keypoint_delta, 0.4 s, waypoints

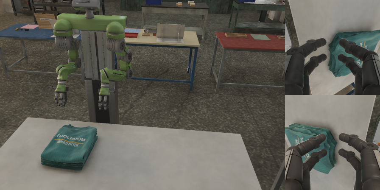R -600 976 1481, -5 86 -50, 9 50 86, 24, tips 18 -20 146, 18 20 146, -18 20 147, -18 -20 146. L -273 975 1443, -6 87 -49, -9 -50 -86, 24, tips 18 20 147, 18 -20 146, -18 -20 147, -18 20 147. Base. Camera 1160, 1 51 86, 100 -1 0

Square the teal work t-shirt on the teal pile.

R499497501499496493501504507t500494500i500506500m500506500r500494500 L502498501500497494501504506t500506500i500495500m500494500r500506500 B500500500
